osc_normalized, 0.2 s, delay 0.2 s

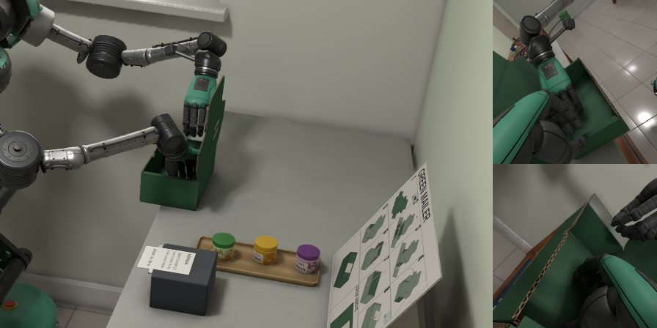R 585 -35 17, 19 1 -98, 4 100 2, 69, tips 14 5 124, 20 90 125, 4 89 125, -13 90 122, -28 90 109. L 576 108 106, -1 -1 -100, 2 100 -1, 11, tips 15 -34 123, 21 -60 125, 4 -60 125, -12 -59 121, -27 -61 109. Base. Camera 842 -1755 975, -6 89 -45, 99 12 11

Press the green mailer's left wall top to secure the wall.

[0.000, 0.000, 0.000, 0.000, 0.000, 0.000, -0.44, 0.000, 0.000, 0.000, 0.000, 0.000, 0.000, 0.000, 0.000, 0.000, 0.000, 0.000, 0.000, 0.000, 0.000, 0.000, 0.000, 0.000, 0.000, 0.000, 0.000, 0.000, 0.99, -0.001, -0.026, -0.001, 0.000, 0.018, 0.000, 0.000, 0.022, 0.000, 0.000, 0.022, 0.001, -0.001, 0.021, 0.001, 0.000, 0.000, 0.000]
